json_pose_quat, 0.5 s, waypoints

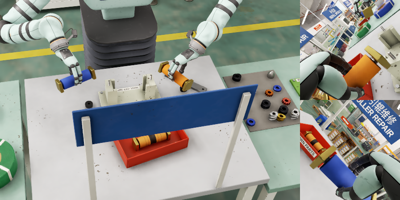R 477 -235 181, 30 10 -95, 90 31 31, 31, tips 13 17 104, 18 60 105, 3 60 106. L 501 124 159, 15 -25 -96, -47 83 -29, 31, tips 14 -16 105, 18 -60 105, 4 -60 105. Base. Camera 1574 -273 1263, -65 19 -74, 22 97 5
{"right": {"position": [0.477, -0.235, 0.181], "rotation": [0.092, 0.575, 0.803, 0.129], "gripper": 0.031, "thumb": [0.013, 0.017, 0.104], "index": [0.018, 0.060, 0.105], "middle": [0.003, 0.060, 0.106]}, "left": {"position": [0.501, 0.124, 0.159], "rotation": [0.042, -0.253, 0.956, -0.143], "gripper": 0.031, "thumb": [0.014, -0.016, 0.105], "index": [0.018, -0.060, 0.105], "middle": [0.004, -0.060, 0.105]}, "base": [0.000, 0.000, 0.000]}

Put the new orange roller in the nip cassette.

{"right": {"position": [0.476, -0.235, 0.181], "gripper": 0.016, "thumb": [0.015, 0.042, 0.097], "index": [0.017, 0.044, 0.100], "middle": [0.003, 0.053, 0.104]}, "left": {"position": [0.479, 0.063, 0.167], "rotation": [0.068, -0.425, 0.891, -0.144], "gripper": 0.016, "thumb": [0.016, -0.041, 0.097], "index": [0.017, -0.044, 0.101], "middle": [0.004, -0.052, 0.103]}}
